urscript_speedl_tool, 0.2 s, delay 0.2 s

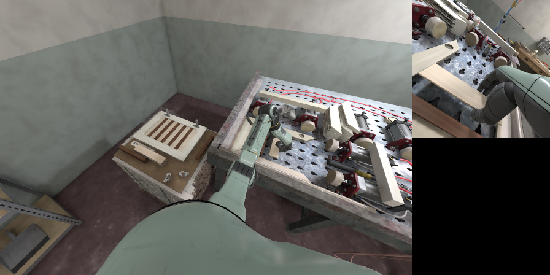R 417 664 488, 0 100 0, 89 0 -46, 44, tips 20 25 149, 31 88 150, 8 88 150, -14 52 67. Base. Head -15 50. Camera 1520, 0 77 64, 100 0 0

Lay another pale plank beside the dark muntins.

speedl(in_tool([-0.002, -0.003, 0.044, 0.00, 0.00, 0.00]), a=5)
rq_move(190)
set_thumb([0.000, 0.000, 0.000])
set_index([0.000, 0.000, 0.000])
set_middle([0.000, 0.000, 0.000])
set_ring([0.000, 0.000, 0.000])
set_base([0.000, 0.000, 0.00])
set_head([0.00, 0.00])
